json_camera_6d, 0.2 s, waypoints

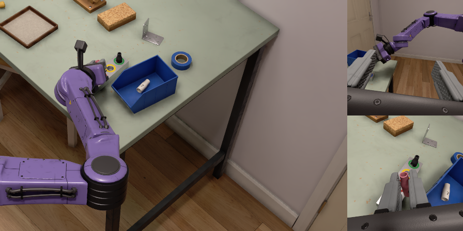R -208 -139 1598, 17 -35 92, 97 -12 -23, 17. L -523 -287 1419, 80 55 -23, -59 67 -45, 94. Camera 1276, 11 -62 -78
{"right": {"position": [-0.208, -0.139, 1.598], "rotation": [-0.195, -0.928, -0.318, 0.965, -0.124, -0.229], "gripper": 0.017}, "left": {"position": [-0.523, -0.287, 1.419], "rotation": [0.090, -0.495, -0.864, -0.590, 0.672, -0.447], "gripper": 0.094}}

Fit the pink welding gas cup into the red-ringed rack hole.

{"right": {"position": [-0.206, -0.149, 1.608], "rotation": [0.064, -0.868, -0.493, 0.939, 0.219, -0.264], "gripper": 0.000}, "left": {"position": [-0.523, -0.287, 1.419], "rotation": [0.089, -0.495, -0.864, -0.590, 0.672, -0.446], "gripper": 0.094}}
